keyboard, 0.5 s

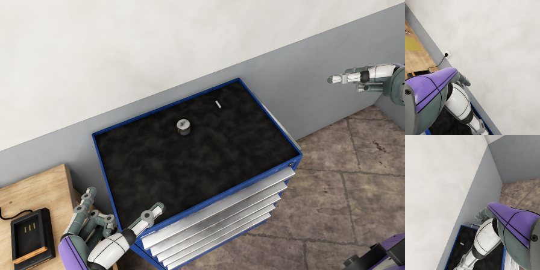R 284 397 418, -75 43 50, 65 42 63, 72, tips 15 -12 123, 15 105 124, 6 43 76, -9 40 70. L -134 365 134, 31 27 91, 95 -14 -28, 72, tips 15 12 123, 15 -106 124, 6 -44 74, -10 -40 66. Camera 840, -3 82 56, 100 4 0

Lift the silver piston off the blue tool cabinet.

R> d53 f66 w5 i2 q10 l4 x26 thumb 0 18 -2 index 0 -21 -7 ring 0 0 -2 L> a30 f72 w17 k1 e2 j2 x26 thumb 0 -17 2 index 0 17 2
